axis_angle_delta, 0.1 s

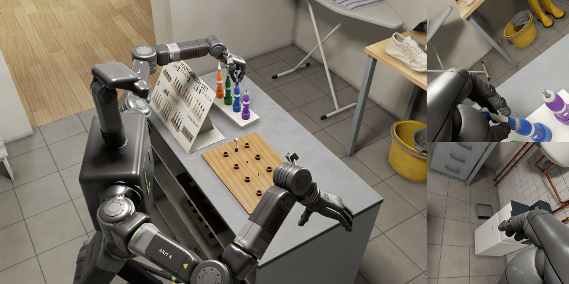R 558 -235 390, 0 0 -100, 100 0 0, 96, tips 15 -12 123, 21 106 124, 4 106 125, -13 107 122, -28 104 102. L 404 708 207, 0 1 -100, -90 -43 0, 4, tips 15 -35 124, 24 -54 125, 6 -54 125, -10 -43 56, -22 -42 51. Base. Camera 255 -985 1398, 1 73 -68, 100 -4 -3

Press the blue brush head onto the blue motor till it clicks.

right position: 0.0 0.0 0.0; rotation: 0.73 0.68 0.01 0.1
left position: -0.1 -0.2 -1.0; rotation: -0.17 0.93 -0.32 0.5; gripper: 0.0; thumb: 0.2 -1.5 -0.5; index: -0.2 0.8 -0.3; middle: 0.0 0.7 -0.3; ring: 0.0 0.0 0.0; little: 0.1 0.0 0.0
base: 0.0 0.0 0.0
